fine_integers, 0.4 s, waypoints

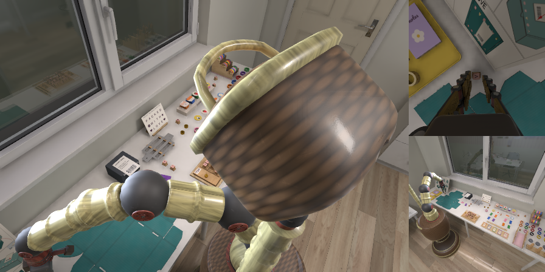R 444 593 62, 5 17 -98, 96 -26 0, 27. Base. Camera -57 392 1085, 50 -48 -72, -64 -77 7
44426,59326,6183,-24076,-18378,-2098,2749,0,0,0

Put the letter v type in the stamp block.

44406,59198,6074,-24077,-18366,-2096,2746,6,2,0
